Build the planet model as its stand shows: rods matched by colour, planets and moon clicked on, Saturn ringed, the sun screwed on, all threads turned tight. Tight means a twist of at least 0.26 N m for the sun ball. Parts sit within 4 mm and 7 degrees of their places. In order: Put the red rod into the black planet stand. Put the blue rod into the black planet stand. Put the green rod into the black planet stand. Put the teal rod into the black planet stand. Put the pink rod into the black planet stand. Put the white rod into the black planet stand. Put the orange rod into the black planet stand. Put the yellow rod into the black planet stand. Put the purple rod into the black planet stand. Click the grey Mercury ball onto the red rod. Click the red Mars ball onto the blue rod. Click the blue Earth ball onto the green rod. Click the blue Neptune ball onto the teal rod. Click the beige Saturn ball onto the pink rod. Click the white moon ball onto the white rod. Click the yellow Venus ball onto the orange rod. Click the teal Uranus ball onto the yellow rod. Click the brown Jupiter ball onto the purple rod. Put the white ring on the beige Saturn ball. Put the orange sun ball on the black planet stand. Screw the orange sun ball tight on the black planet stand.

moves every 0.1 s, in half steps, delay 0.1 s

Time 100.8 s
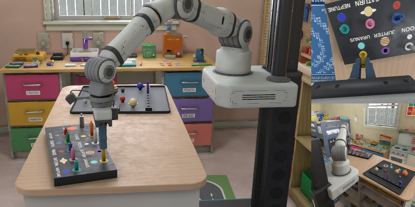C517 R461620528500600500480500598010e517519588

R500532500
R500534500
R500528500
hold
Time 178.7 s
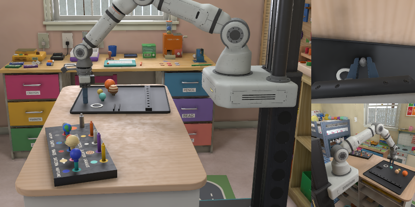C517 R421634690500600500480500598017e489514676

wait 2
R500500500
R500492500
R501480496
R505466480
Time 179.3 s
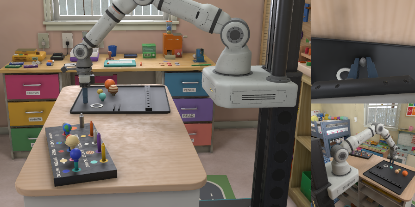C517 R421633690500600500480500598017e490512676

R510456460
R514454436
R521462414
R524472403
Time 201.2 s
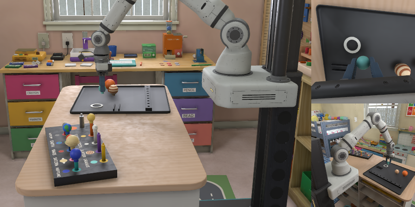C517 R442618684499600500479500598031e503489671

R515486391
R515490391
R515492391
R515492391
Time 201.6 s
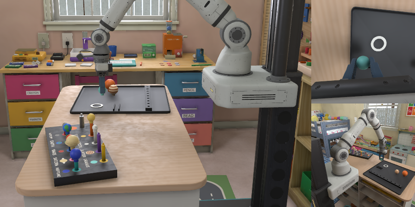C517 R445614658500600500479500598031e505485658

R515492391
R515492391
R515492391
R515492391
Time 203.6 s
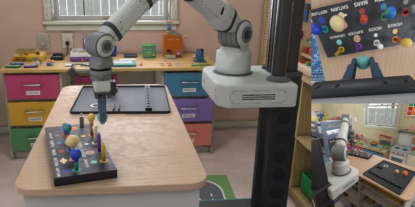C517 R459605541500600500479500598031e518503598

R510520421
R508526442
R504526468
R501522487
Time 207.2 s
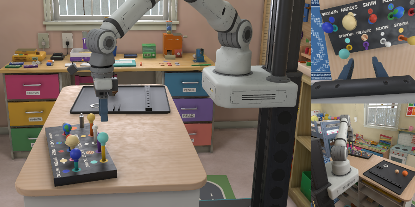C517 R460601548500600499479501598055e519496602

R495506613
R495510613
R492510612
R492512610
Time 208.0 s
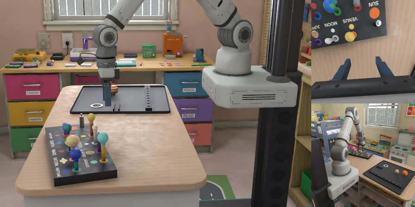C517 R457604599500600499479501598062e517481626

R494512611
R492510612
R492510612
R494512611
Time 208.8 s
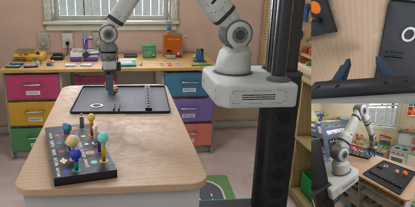C517 R455608646500600499479501598062e513478650

R492512612
R492512612
R492510612
R494510611
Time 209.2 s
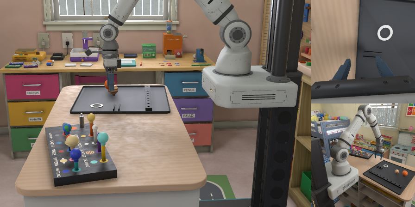C517 R453610667500600499479501598062e511479663

R494512611
R494512611
R492510612
R494512611
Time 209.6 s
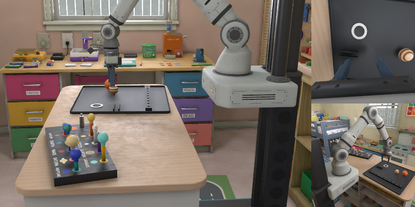C517 R452612694500600499479501598062e510483676

R494514609
R493518605
R495520599
R497522582
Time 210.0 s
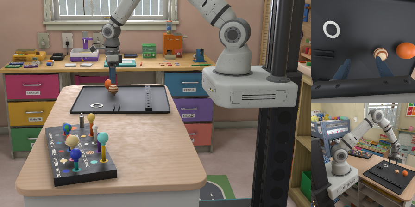C517 R451615713500600499479501598062e508489689

R496522563
R498522538
R499518519
R500510506
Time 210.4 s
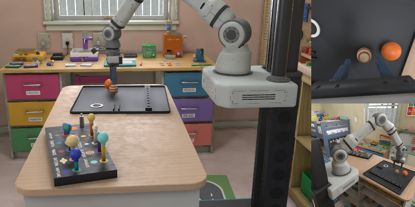C517 R450619723500600500479500598062e507493695

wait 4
R499502498
hold
hold
hold
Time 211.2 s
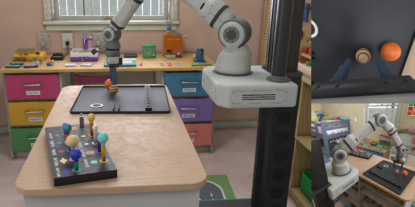C517 R450619723500600500479500598062e507494695

R500520500
R500538500
R500550500
R500550500
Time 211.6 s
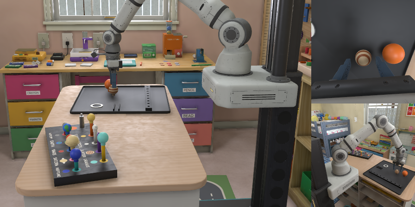C517 R450626723500600500479500598062e504497696

R502538499
R500522500500500500460
R500508500500500500460
R500504500500500500460
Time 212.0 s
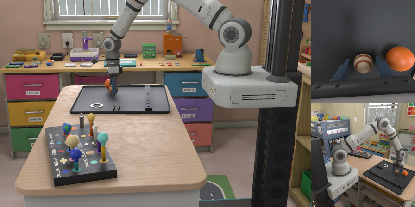C517 R450631723500600500479500598056e502501697

R500502500500500500460
R500502500500500500460
R500502500500500500490
R500502500500500500490
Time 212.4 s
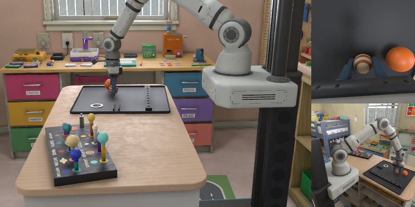C517 R450631723500600500479500598044e502501697

R500502500500500500490
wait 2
R500500500
R500490500
R500478494
R502462475
R502452452
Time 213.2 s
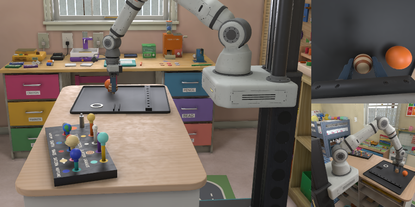C517 R450626721500600500479500598044e504497695

R503454425
R504464404
R505476393
R506484389
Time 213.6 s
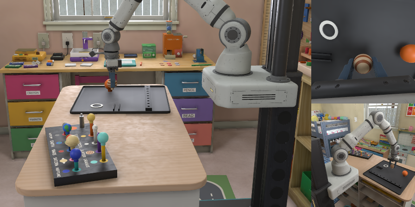C517 R451618702500600500480500598044e506488683

R504488389
R504488389
R504490389
R503492387
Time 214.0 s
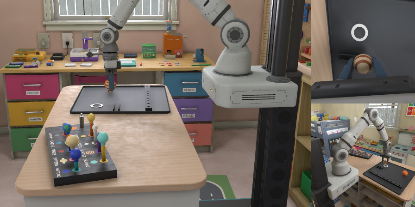C517 R452615678500600500479500598044e507484669

R503492387
R504492389
R504490389
R506492389
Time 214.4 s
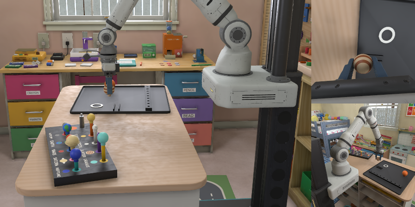C517 R452613651500600500480500598044e509482656

R505492387
R504492389
R504490389
R504492389
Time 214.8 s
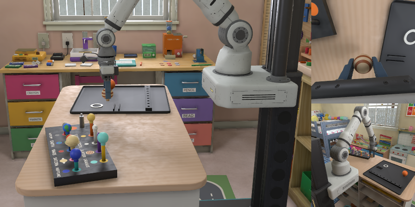C517 R453611631500600500480500598044e511481643

R504492389
R503492387
R503492387
R504490389
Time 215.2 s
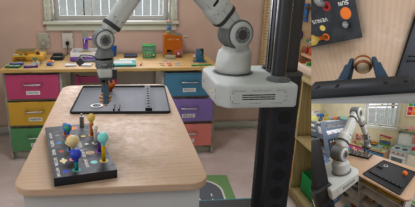C517 R454609607500600500479500598044e513483630

R504490389
R506492389
R504492389
R504492389
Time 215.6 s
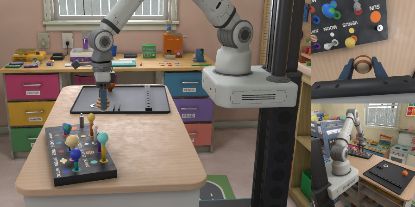C517 R454606583500600500479500598044e515488619

R504492389
R504494389
R503498392
R505502400
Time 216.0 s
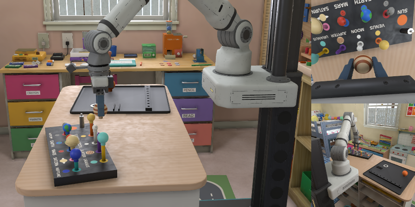C517 R455605560500600500479500598044e516496607

R503508417
R502514437
R502518462
R502518483
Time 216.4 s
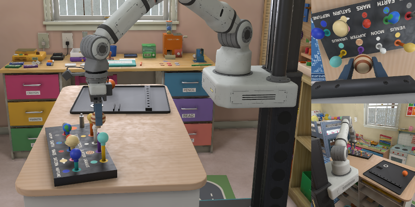C517 R455607545500600500479500598044e516504599

R500510494
hold
hold
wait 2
R501506502
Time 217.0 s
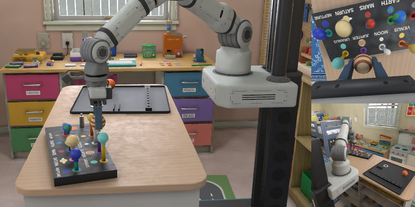C517 R455608545500600500479500598044e515505599

R501508502
R500510500
R500508500
R500510500
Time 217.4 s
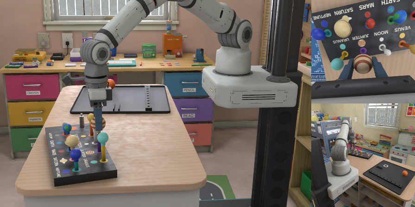C517 R455610545500600500479500598044e515505599

R500512500
R500520500
R500526500
R502536501
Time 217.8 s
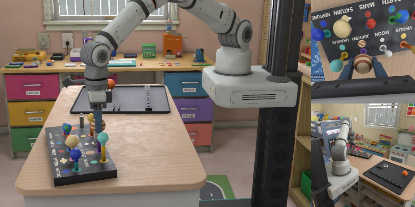C517 R455611545500600499479501598044e515507598

R501544502
R501546502
hold
hold
R502526501501500498514
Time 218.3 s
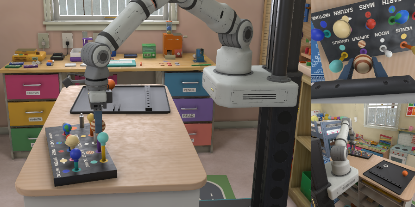C517 R455611545499600499479501598044e514507598

R502508501
R502504501
R502492499
hold
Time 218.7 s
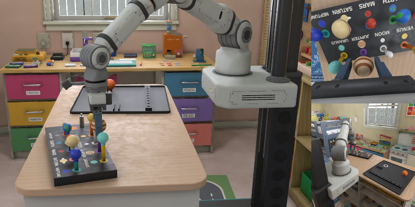C517 R456611545500600500479500598058e515506598

R500500500
R498492501
R500476500
R501456502
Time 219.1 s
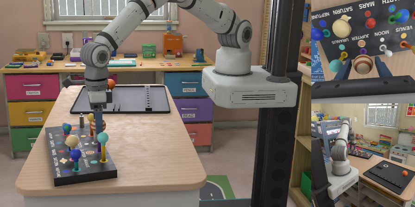C517 R455609545500600500479500598058e515505599

R500446506
R495448528501500502500
R493458552501500502513
R487476576
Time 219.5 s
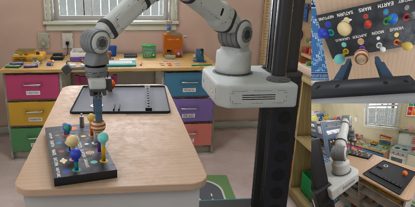C517 R455599549499600500479500598058e517497604

R484494595501500502500
R482508606499500504500
R483516608
R482522606501500502500
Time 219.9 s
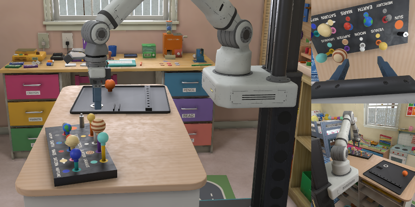C517 R451598572497600499479501598071e516488615

R482526604501502502500
R482526604501500504500
R484526605501500504500
R484526605499500504500
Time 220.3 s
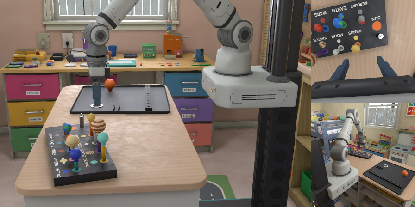C517 R448603591495600499479500598071e514485625

R482526604
R482526604501500502500
R482528604501500504500
R484528605
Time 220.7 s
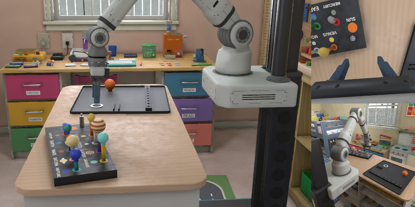C517 R444608614493600498480500598071e510484636

R484526605501500502500
R482526604499500504500
R482526604
R484526605501500504500
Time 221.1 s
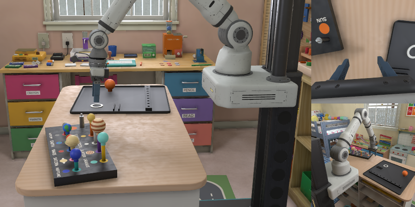C517 R441614639491600497479501598071e506486648

R482526604
R484530604501500502500
R481530602499502504500
R485532599
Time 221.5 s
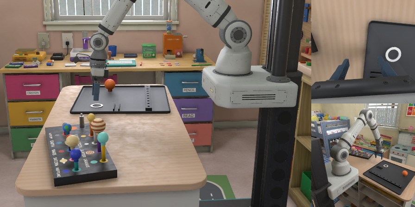C517 R437619658489599497479500598071e502490661

R487532590501500502500
R488532573501500502500
R491530554501500502500
R494526533
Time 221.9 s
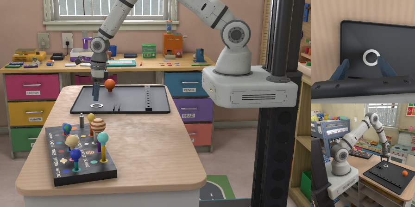C517 R434626677487599497480500598071e498495670

R498520517501500502500
hold
R500504500
hold
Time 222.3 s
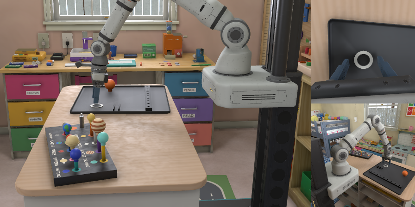C517 R434628679486599497480500598071e497497672

R500502500
R500504500
R500512500
R500520500500498500500
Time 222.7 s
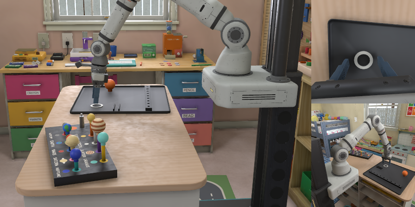C517 R434629679486599497480500598071e497498672

R500526500
R500528500
R500524500
R500514500500500500496
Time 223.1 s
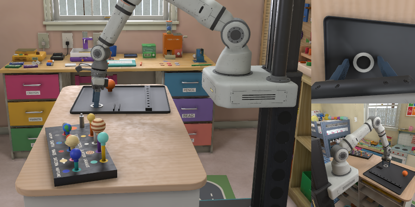C517 R434634679486599497479500598071e495501672

hold
R500502500500502500500
R500502500500502500496
R500502500500500500496
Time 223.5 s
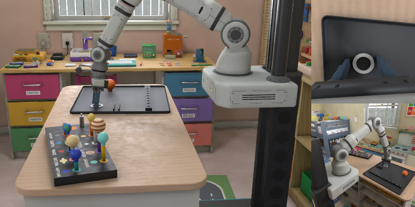C517 R434635679486599497480500598063e494502672

R502502501500500500496
R502502501500500500496
R500502500500500500496
R500502500500500500496
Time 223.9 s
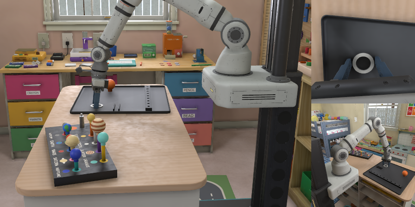C517 R434635679486599497480500598058e494502672

R500502500500500500496
R500502500500500500496
hold
R500502500500500500496
hold
R500500500
R500492500
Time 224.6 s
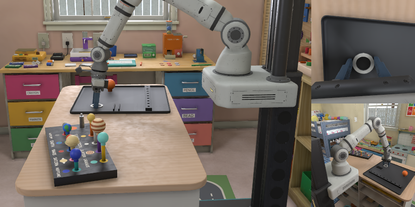C517 R434635679486599497480500598054e494502672

R501480496
R501464481
R502452460
R503450433
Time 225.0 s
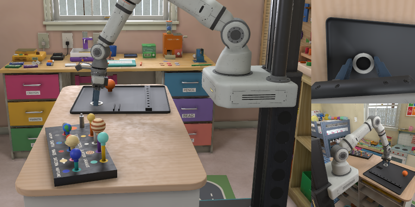C517 R434629677486599497480500598054e497496669

R502456413
R501464401
R502470398
R504476396
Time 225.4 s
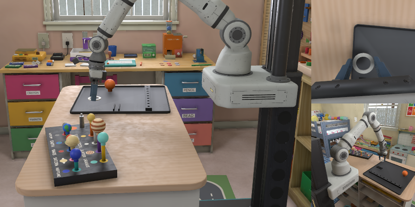C517 R434620658486599498480500598054e501490657

R502478396
R502480396
R504482396
R504482396
